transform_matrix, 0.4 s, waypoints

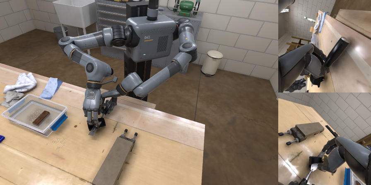R 434 -467 985, 6 -4 -100, 86 -51 7, 43, tips 17 16 123, 26 75 125, 6 76 124, -13 40 65. L 360 -408 930, 36 -40 -84, 63 77 -10, 15, tips 16 -29 123, 25 -62 125, 6 -60 125, -14 -42 57. Camera 929 -513 1570, -66 34 -67, 42 91 5
right matrix: 0.511 0.858 0.055 0.434 0.860 -0.509 -0.041 -0.467 -0.007 0.069 -0.998 0.985; gripper: 0.043; thumb: 0.017 0.016 0.123; index: 0.026 0.075 0.125; middle: 0.006 0.076 0.124; ring: -0.013 0.040 0.065
left matrix: -0.690 0.630 0.356 0.360 0.495 0.769 -0.404 -0.408 -0.528 -0.103 -0.843 0.930; gripper: 0.015; thumb: 0.016 -0.029 0.123; index: 0.025 -0.062 0.125; middle: 0.006 -0.060 0.125; ring: -0.014 -0.042 0.057

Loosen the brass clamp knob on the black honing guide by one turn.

right matrix: 0.835 0.548 0.053 0.434 0.550 -0.834 -0.049 -0.468 0.017 0.070 -0.997 0.985; gripper: 0.040; thumb: 0.017 0.018 0.123; middle: 0.006 0.074 0.125; ring: -0.013 0.040 0.067
left matrix: -0.691 0.631 0.353 0.360 0.495 0.769 -0.405 -0.409 -0.527 -0.105 -0.844 0.929; gripper: 0.000; thumb: 0.021 -0.056 0.113; index: 0.024 -0.044 0.118; middle: 0.006 -0.050 0.120; ring: -0.013 -0.042 0.057
